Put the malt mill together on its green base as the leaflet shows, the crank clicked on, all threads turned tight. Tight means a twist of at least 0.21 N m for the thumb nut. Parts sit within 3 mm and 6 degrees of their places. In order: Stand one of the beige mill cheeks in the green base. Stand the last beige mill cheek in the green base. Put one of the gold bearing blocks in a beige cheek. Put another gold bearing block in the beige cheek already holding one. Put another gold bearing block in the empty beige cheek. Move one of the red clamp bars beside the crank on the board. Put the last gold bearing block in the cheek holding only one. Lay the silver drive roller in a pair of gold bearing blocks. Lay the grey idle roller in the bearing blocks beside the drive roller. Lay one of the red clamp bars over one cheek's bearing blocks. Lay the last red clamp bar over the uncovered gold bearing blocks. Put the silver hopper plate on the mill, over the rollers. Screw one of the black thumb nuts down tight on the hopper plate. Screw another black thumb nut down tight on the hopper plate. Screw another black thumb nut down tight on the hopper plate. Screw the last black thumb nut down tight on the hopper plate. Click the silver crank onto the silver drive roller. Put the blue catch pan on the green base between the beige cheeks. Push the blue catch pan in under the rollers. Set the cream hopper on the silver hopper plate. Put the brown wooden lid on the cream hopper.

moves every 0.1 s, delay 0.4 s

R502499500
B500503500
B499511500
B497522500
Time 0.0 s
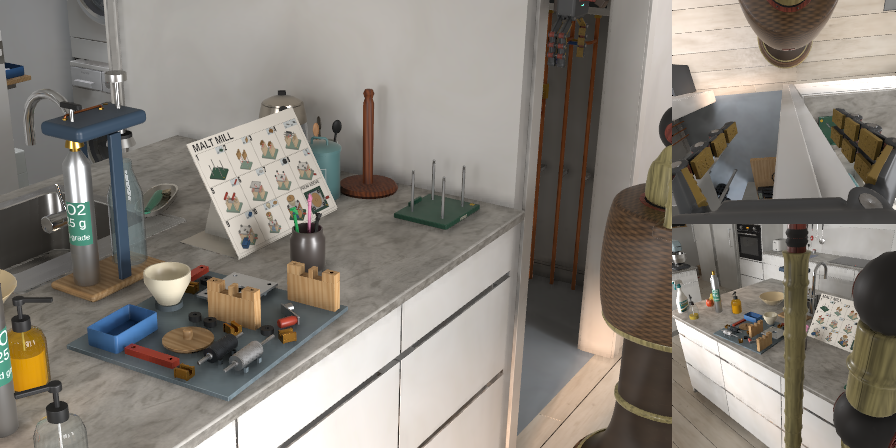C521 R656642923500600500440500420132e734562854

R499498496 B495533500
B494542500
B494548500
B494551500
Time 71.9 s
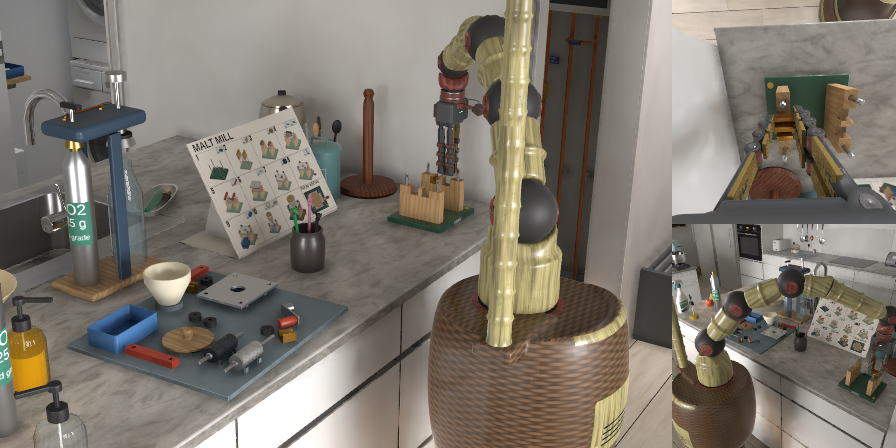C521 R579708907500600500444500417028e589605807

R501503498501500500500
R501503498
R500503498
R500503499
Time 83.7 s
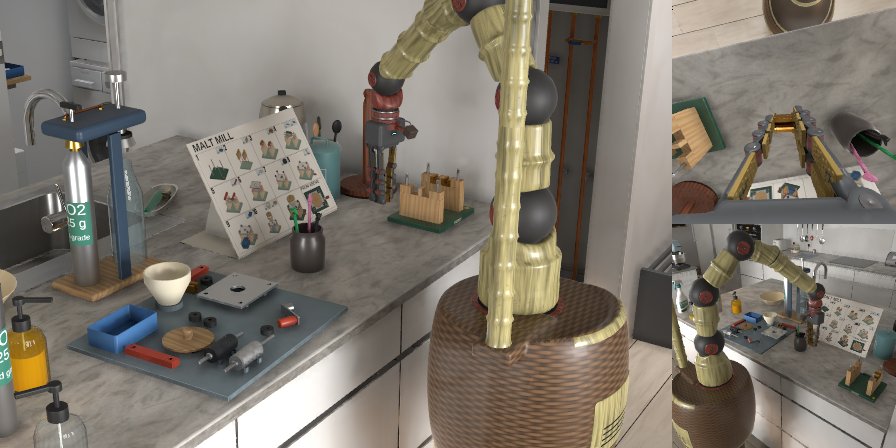C521 R533701834499600499432498427028e576575759

R526490557501496499500
R524494553502496499500
R519507542502497500500
R514521529
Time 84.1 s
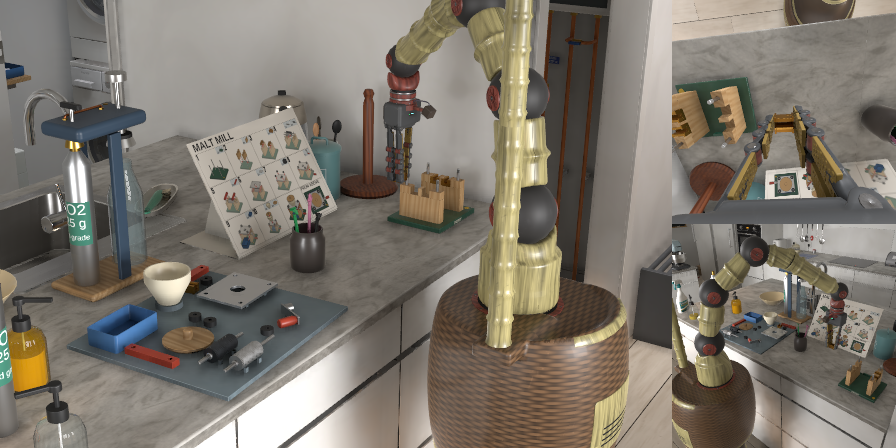C521 R545696862499600499439499421028e577580774

R508527514
R503526504
R500520498
R499513498
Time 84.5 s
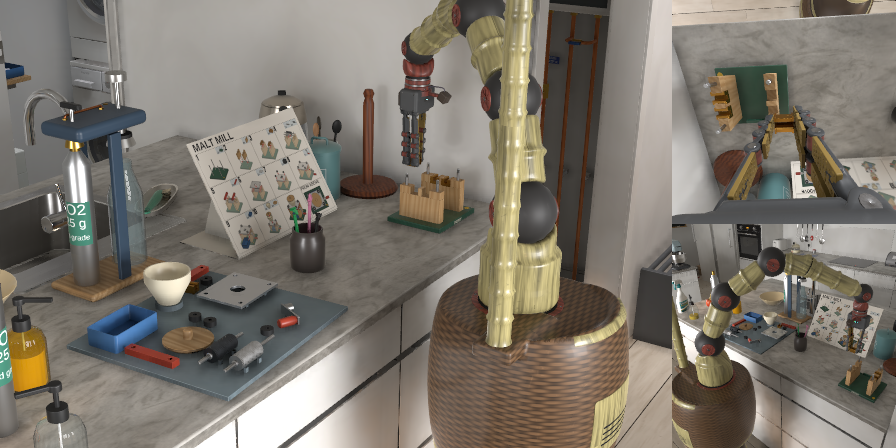C521 R556695885499600499443499418028e580589789

R500506499
R500501499
hold
hold
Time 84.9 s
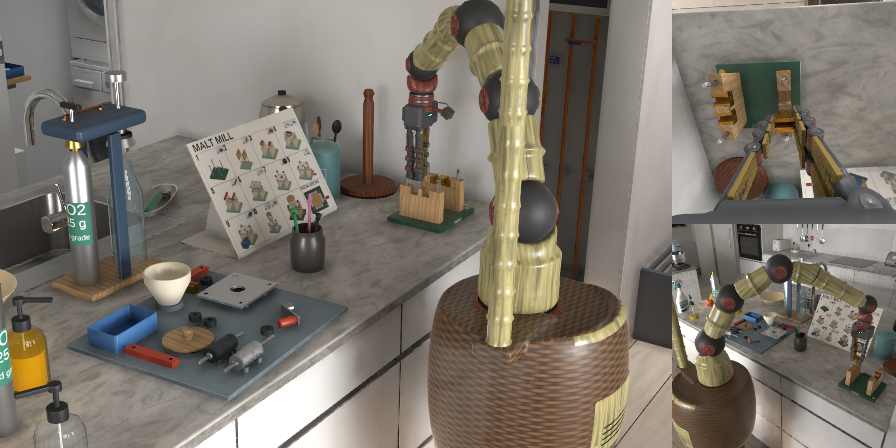C521 R558706889500600500443500418028e579595795

hold
hold
R500498497
hold
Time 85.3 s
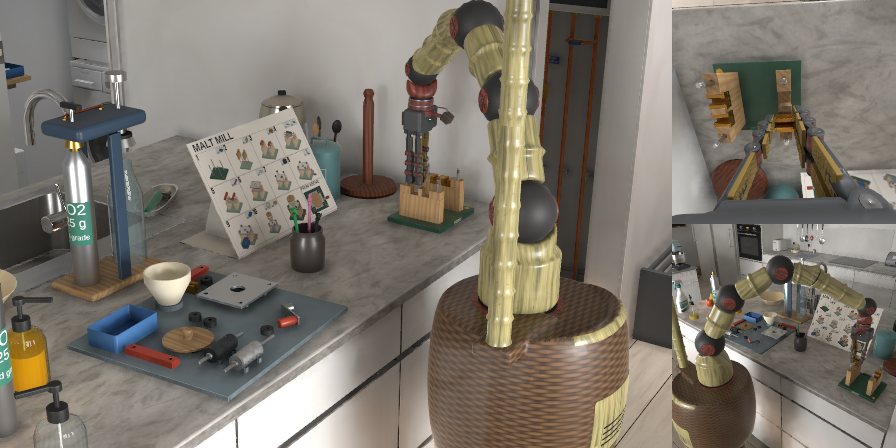C521 R557708889500600500443500418028e579596795

R500497497
hold
hold
hold
R500499499
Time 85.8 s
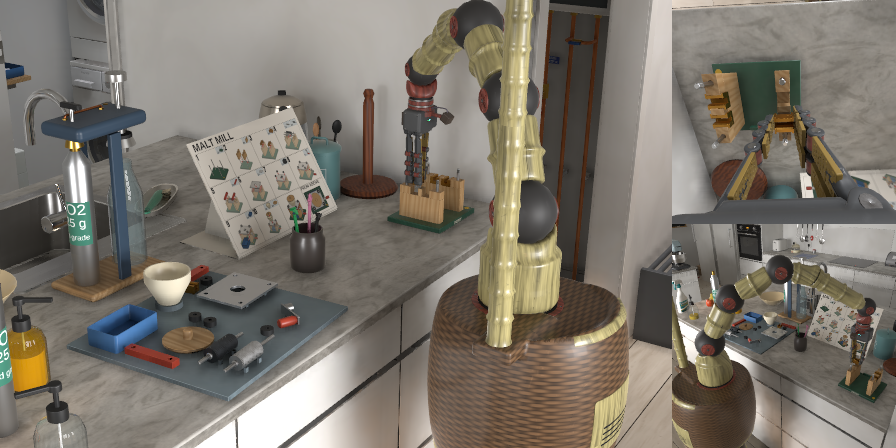C521 R557708889500600500443500418028e579595795

R500501499500499500500
R500502499
R500503499
R500503498
R500503498
R500502498
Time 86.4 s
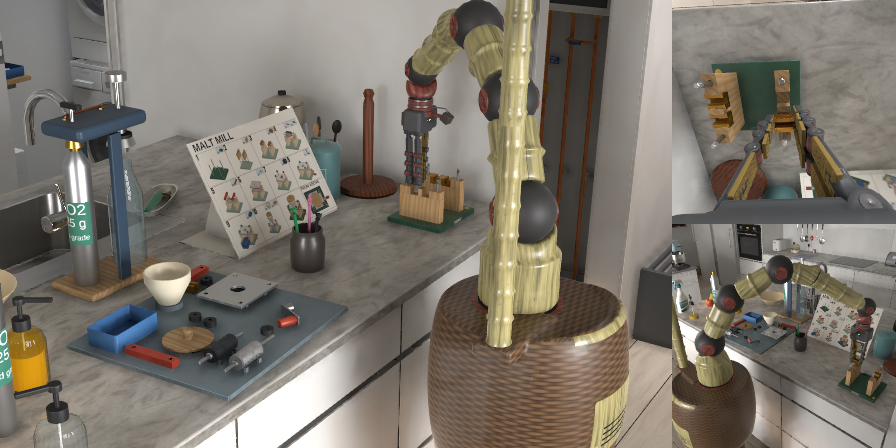C521 R557709889500600500444500417028e579596795

R500502499
R500503499
R501503498
R501503498
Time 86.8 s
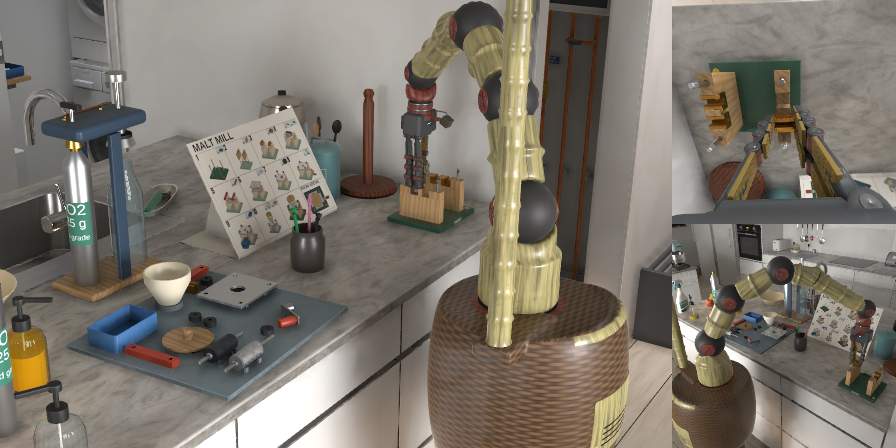C521 R557711889500600500444500417028e579596796

R500503498
R500503498
R500503498
R500502499
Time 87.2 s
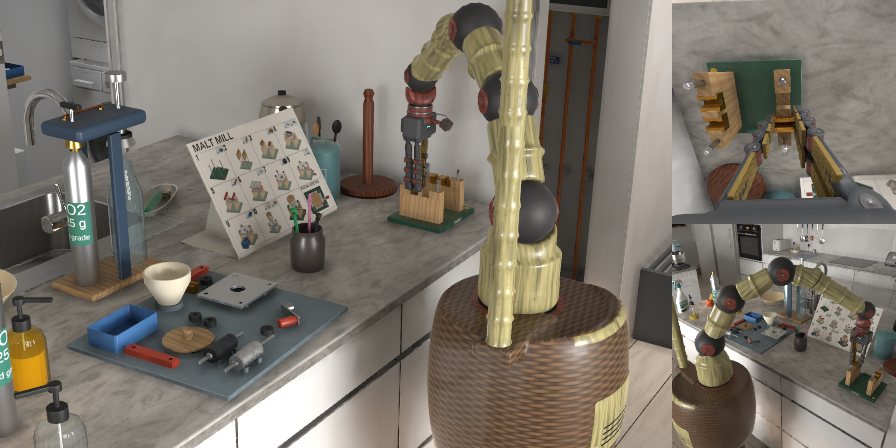C521 R557713889500600500444500417028e579597796

hold
hold
R500499498500500500510
R501499498500500500506
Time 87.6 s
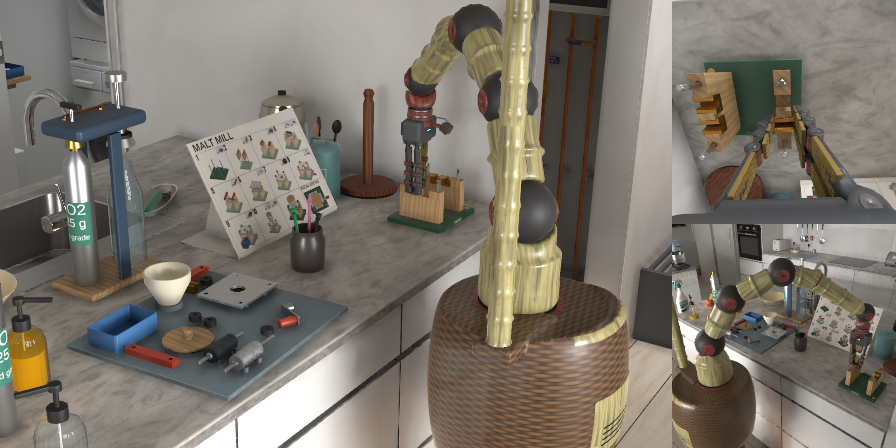C521 R557715889500600500444500417028e579598797

hold
hold
hold
hold
R500496499
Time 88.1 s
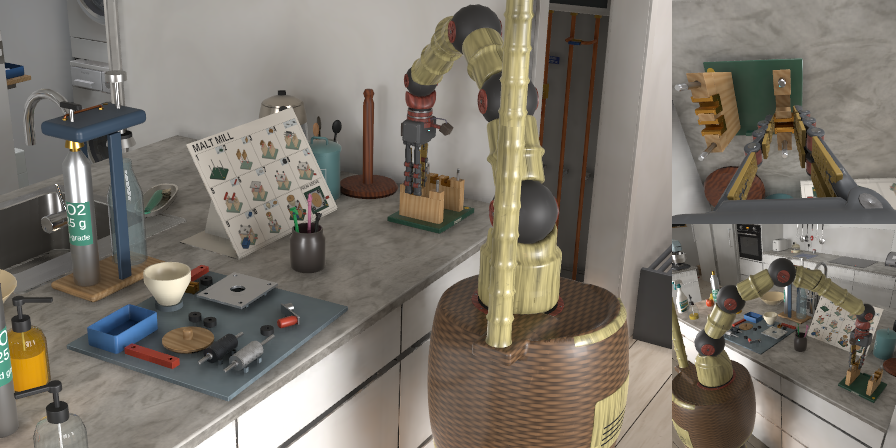C521 R557715889500600500444500417028e579598797

R500488499
R500476498
R500460498
R498449497500500500493
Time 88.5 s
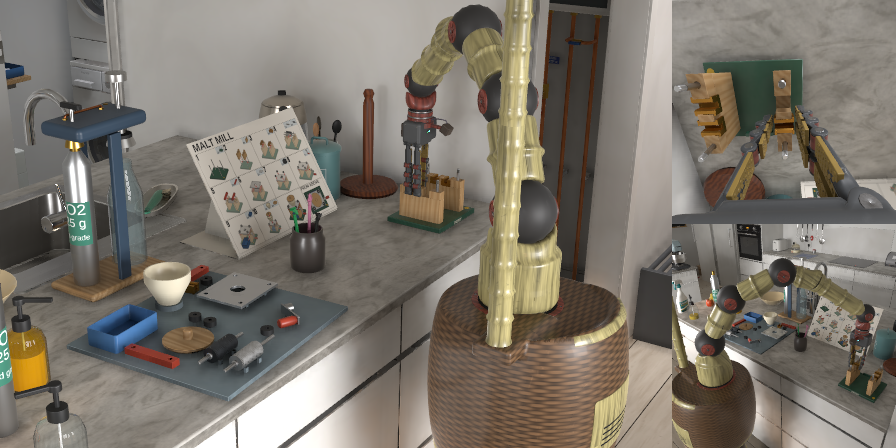C521 R557716889500600500444500417035e579598797

R486447489500502500500
R471454479500505500500
R457470469500509499500
R449485463499512500500
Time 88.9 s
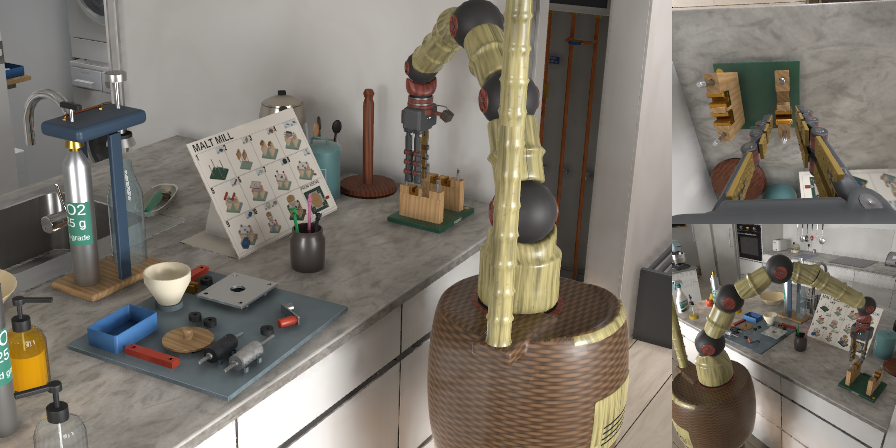C521 R557707889500600500444500417035e579595794

R446495461499514500500
R447496461499515500500
R447497460499516501500
R447496460500517501500
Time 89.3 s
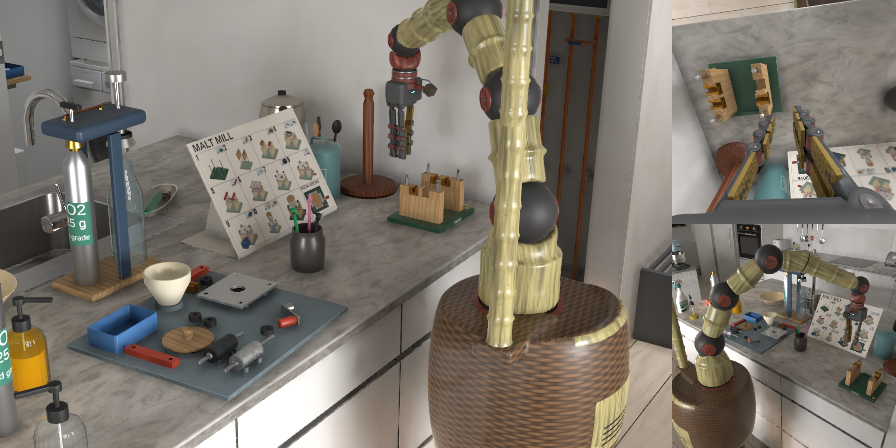C521 R543688879500600501436501423028e576586785

R446495460500518501500
R446496460499519501500
R446496461499520501500
R446496461499520501500
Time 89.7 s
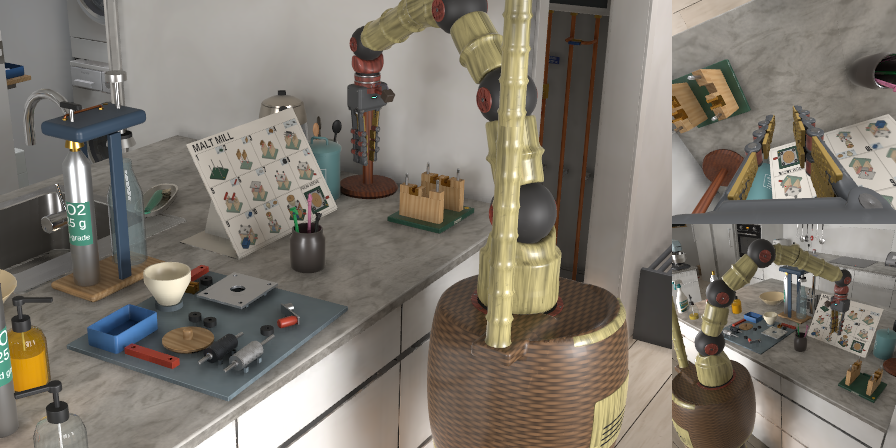C521 R520687863500600500420500439028e568583776

R446496461500521501500
R447496461500521501500
R447495461499520501500
R447496462499520501500
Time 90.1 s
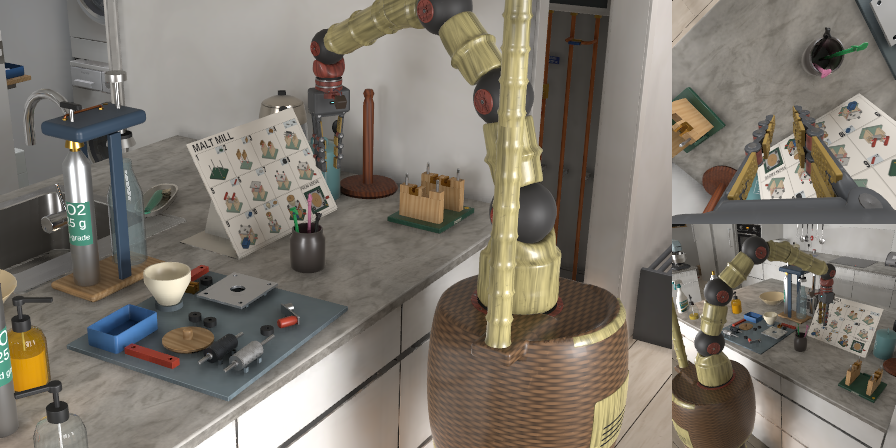C521 R497686846500600500407500464028e560582769

R447502462499520501500
R449509463500519501500
R452520465500516501500
R455530467500515501500
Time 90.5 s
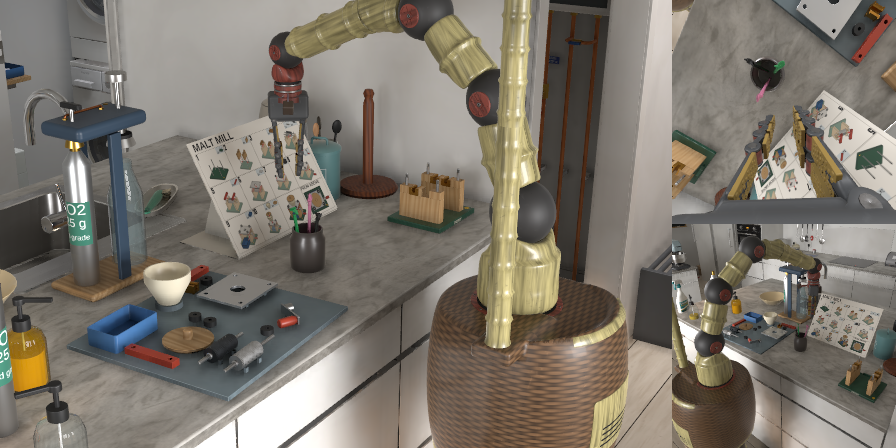C521 R474684829500600500400500494028e550583763

R459538470499513501500
R461541472499512501500
R462541473500511501500
R463539473500510501500
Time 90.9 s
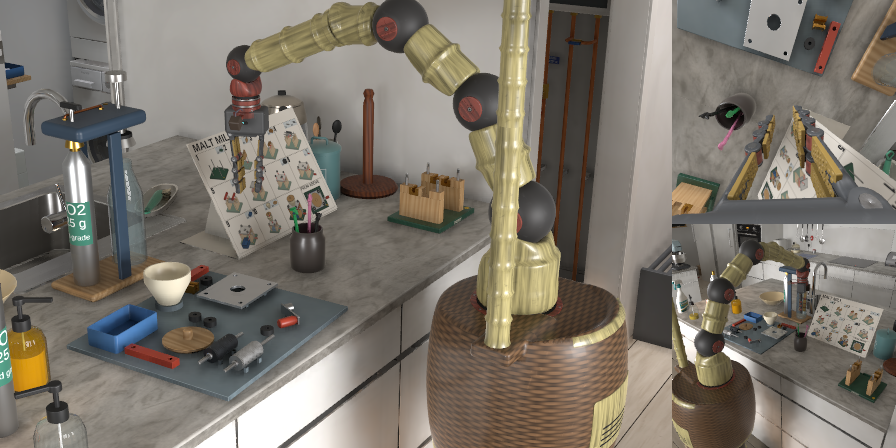C521 R452691814500600501402500520028e538588759

R467536476500508502500
R472532480500506502500
R479526484500504501500
R484521488500503501500
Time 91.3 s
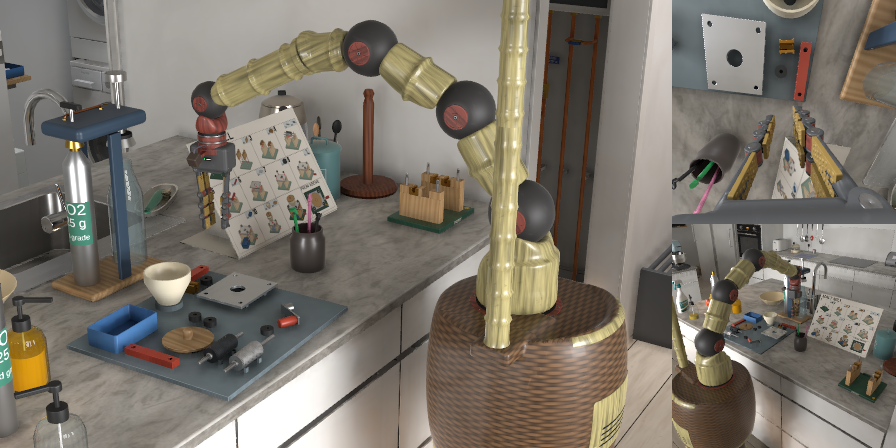C521 R434708801501600500407501537028e524599757

R490516493
R496512497
R500506499
hold
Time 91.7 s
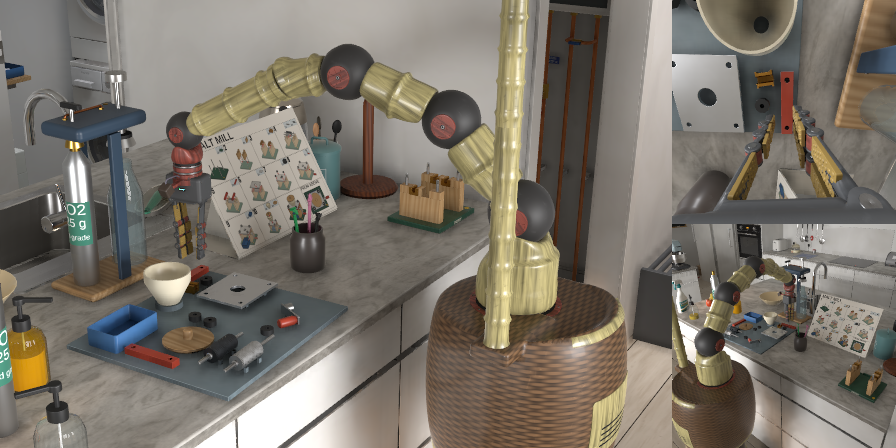C521 R422722792501600500411500545028e513610755

hold
hold
hold
hold
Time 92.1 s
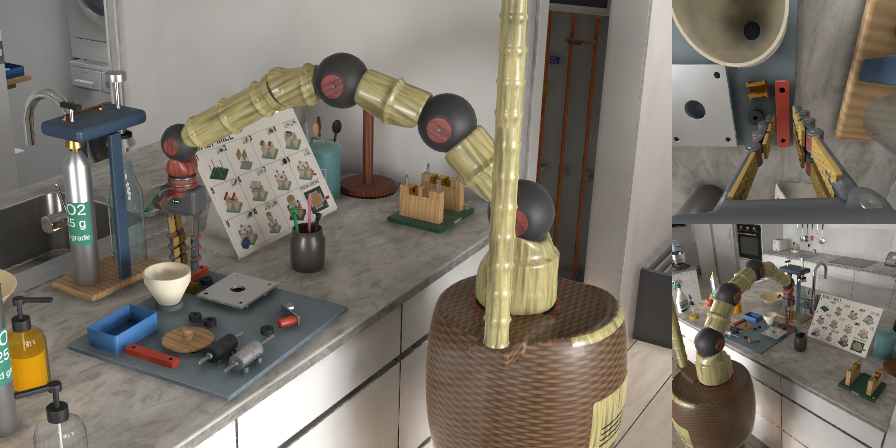C521 R420727791500600500411500546028e510615755

R503498502
R503498502
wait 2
R503505500500502500500
R504512501
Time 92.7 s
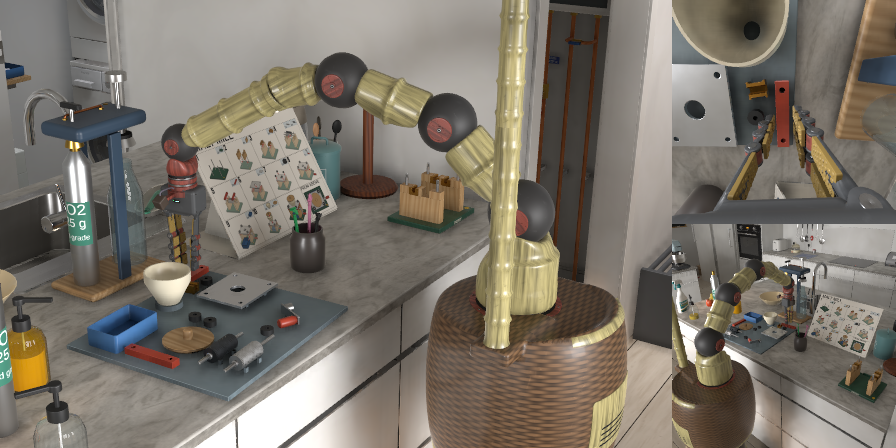C521 R420727791500600500411500546028e510614755

R504514501
R502509501
R502504500
hold
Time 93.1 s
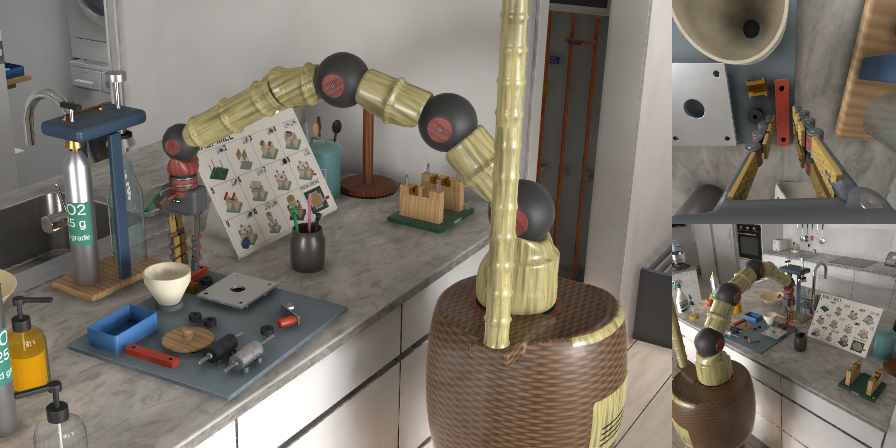C521 R420727791500600500412499547028e510615755

hold
R502498500500500500485
hold
hold
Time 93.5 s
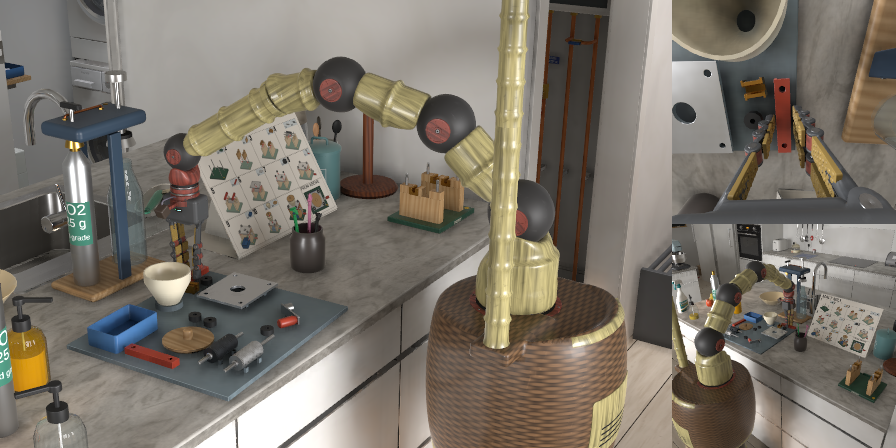C521 R421733792500600500412500547028e509617756

R501498500
hold
hold
hold
hold
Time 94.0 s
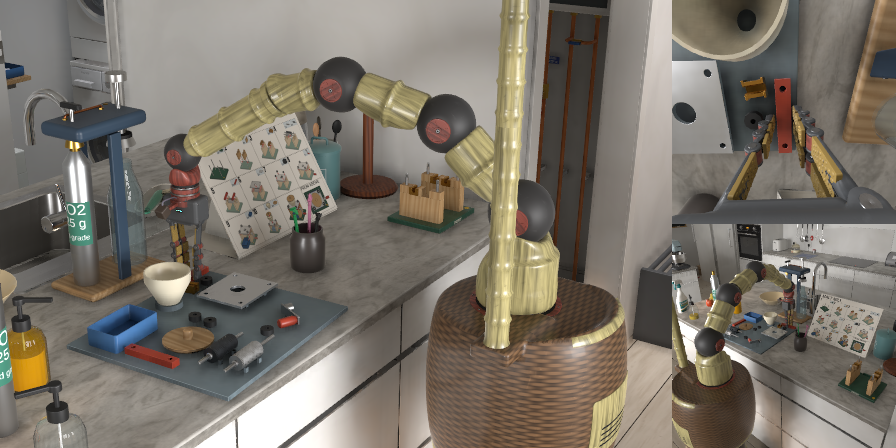C521 R421733792500600500412500547028e509617756

hold
hold
R502497500
R502493500
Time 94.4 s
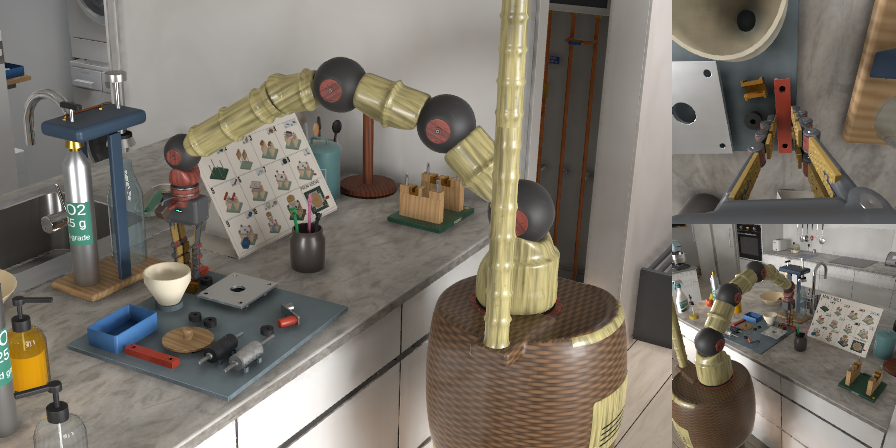C521 R421733792500600500412500547022e509617756

R501489500
R501488500
R502490500
hold
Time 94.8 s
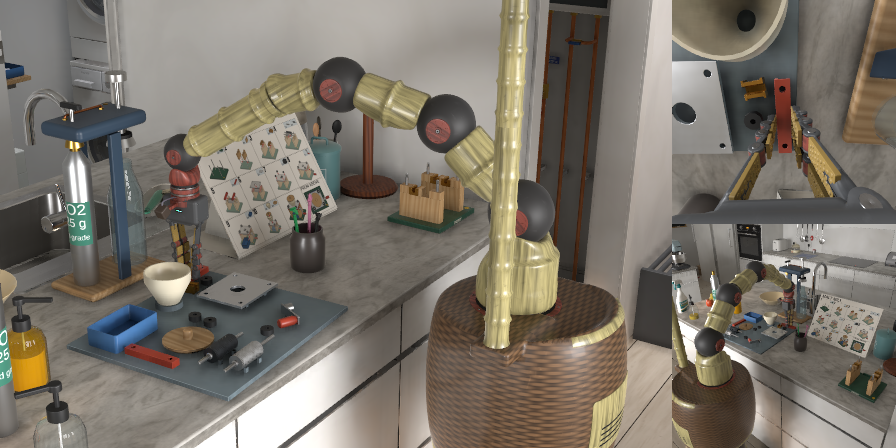C521 R421733792500600500412500547021e509617756

hold
hold
hold
R502486499
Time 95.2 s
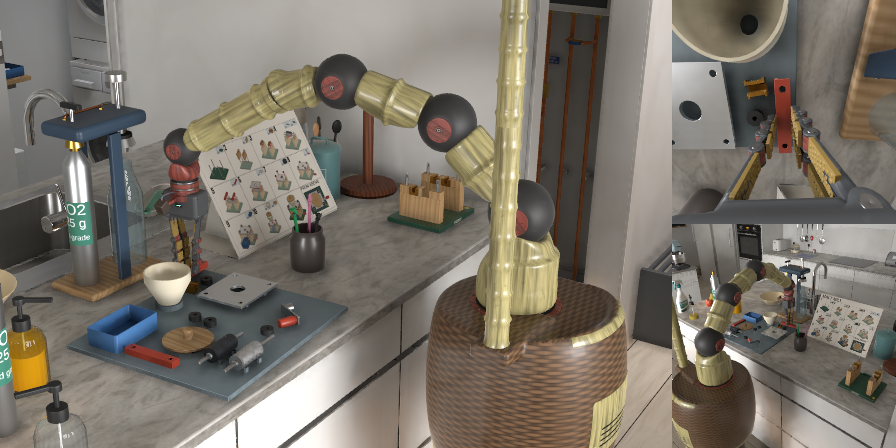C521 R421729792500600500412500547021e510615755

R504474498
R514463490
R528463480
R541472469
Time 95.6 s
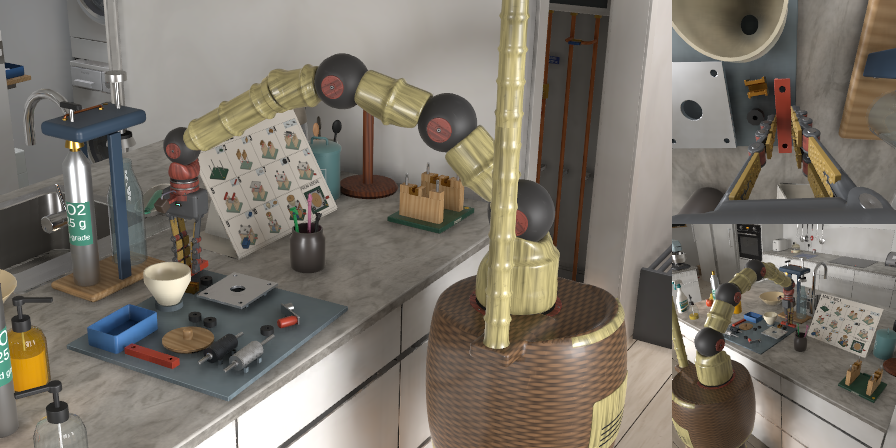C521 R421729792500600500412500547021e510615755

R551488462
R555498459
R554499459
R554500460499499499500
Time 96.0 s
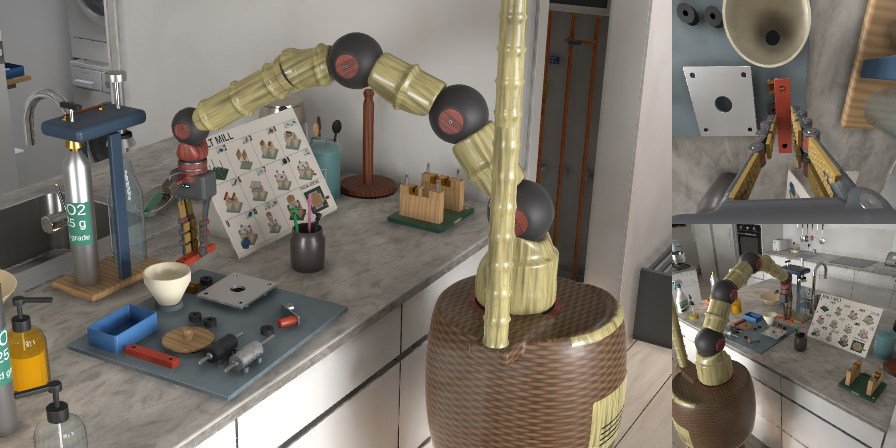C521 R428715786499600501412499547021e517604751

R552503462
R543512468
R532523476
R519529487
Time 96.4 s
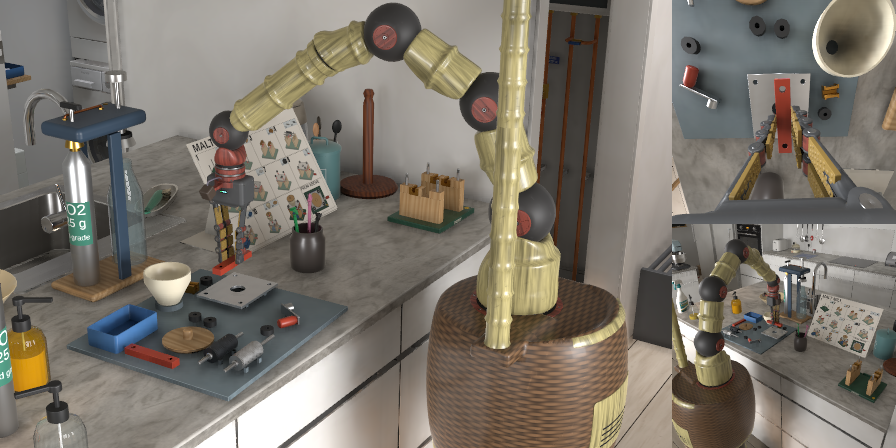C521 R451714768499600501412498547021e534588741

R509529495
R503521499
R503514499
R502507500
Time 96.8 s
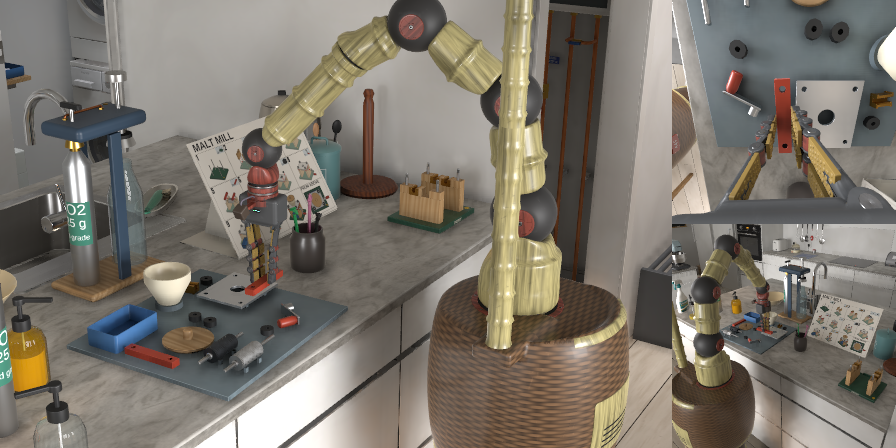C521 R467721756499600500411499546021e544582735

R502504500
R501502500
R501502500
hold
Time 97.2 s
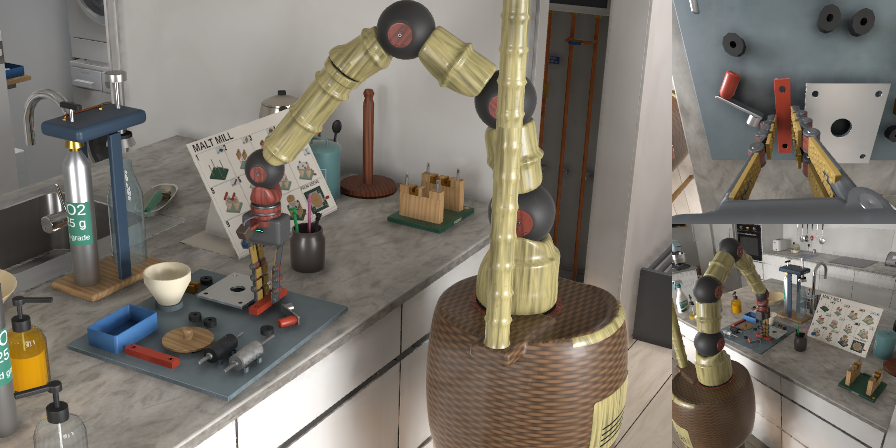C521 R468731755500600500411500546021e540586736

R502499500
hold
hold
R501498500500500500510
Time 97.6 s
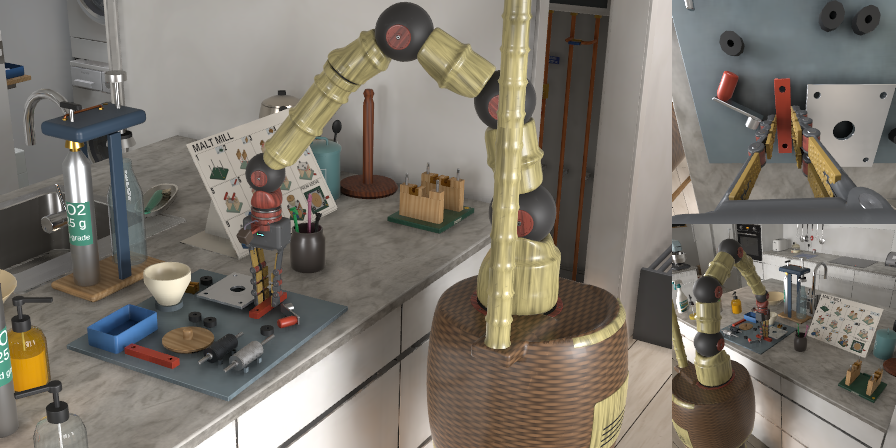C521 R468732755500600500411500546021e538587736

R501498500500500500506
hold
hold
R502497501
R502489501
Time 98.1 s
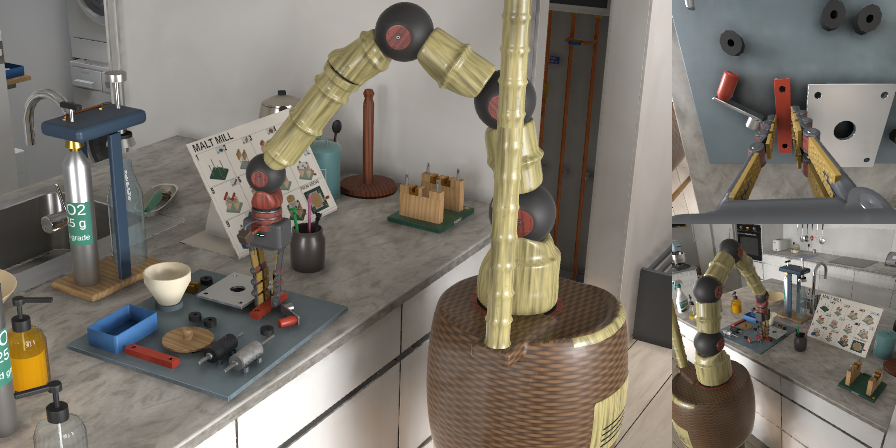C521 R468732755500600500411500546021e538587736

R501478501
R496464502
R488455506500499500514
R473458514500498500500
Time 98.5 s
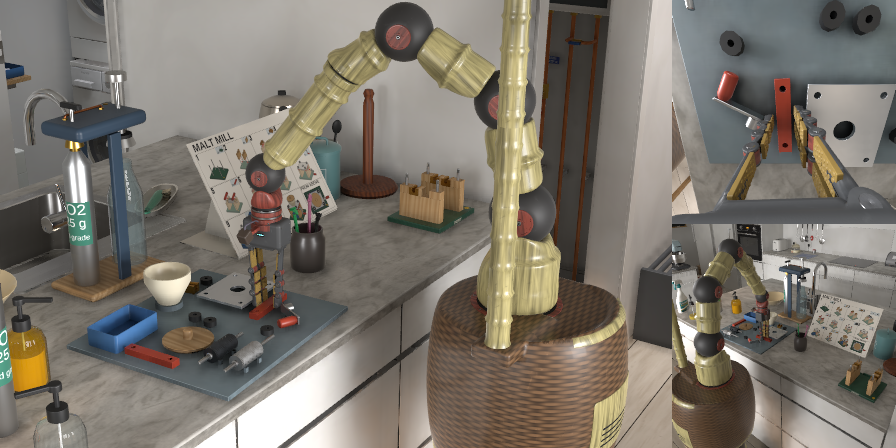C521 R468732755500600500411500546029e539587736

R460466521500497500500
R451474526500496500500
R448478527500496500500
R448480527500496500500
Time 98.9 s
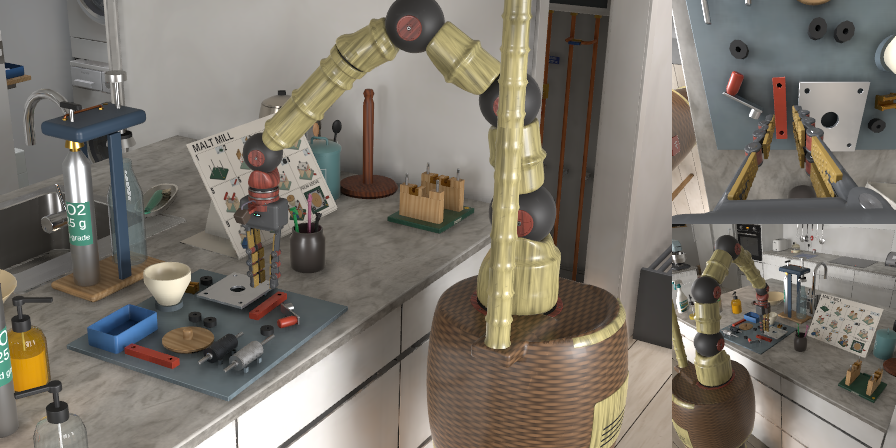C521 R466719756499600500411499546027e544582735

R450483526500495501500
R456498523500496501500
R464517519500498501500
R479532512501499501500
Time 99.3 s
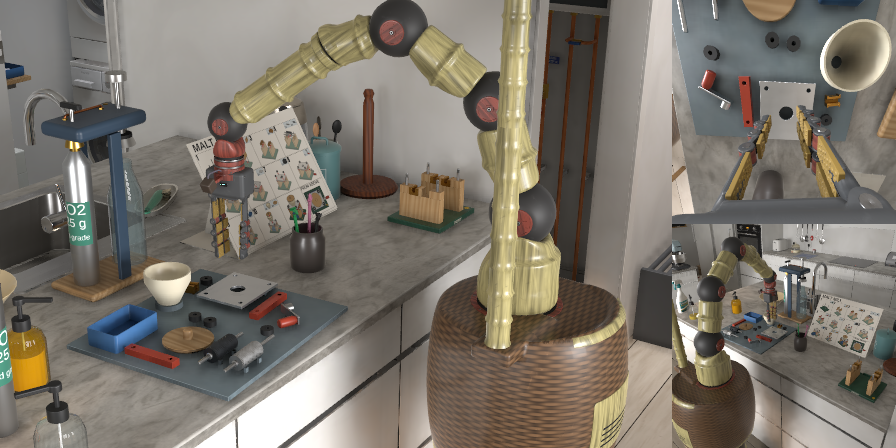C521 R449708765500600500409500542039e534587739

R493537505
R502533499
R504526498
R503519500
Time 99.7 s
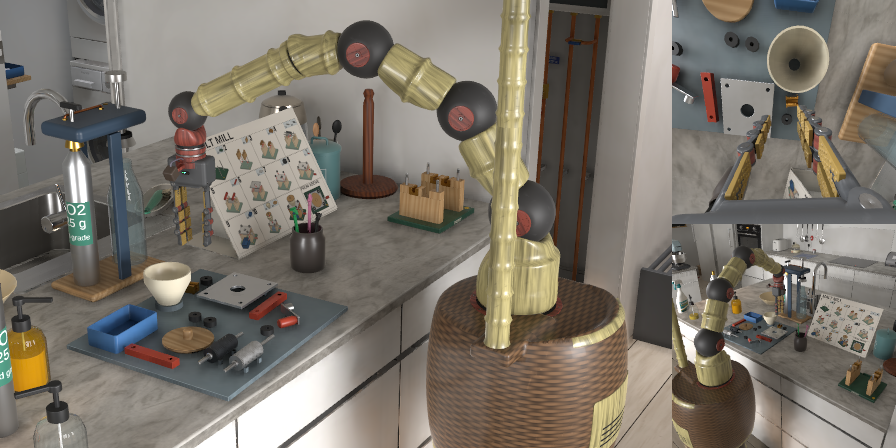C521 R426707776501600499407501536041e519599746

R502514501
R501506500
hold
hold
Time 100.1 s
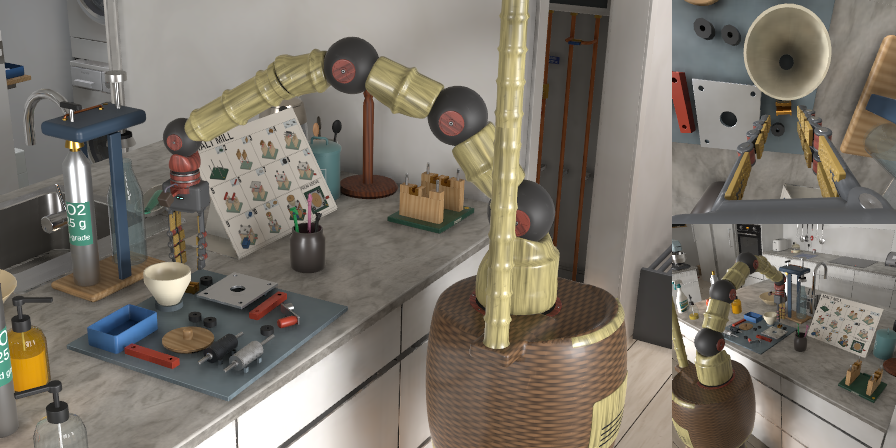C521 R424721777500600500407500536041e515606747

hold
R502505501
R501511501
R502515500
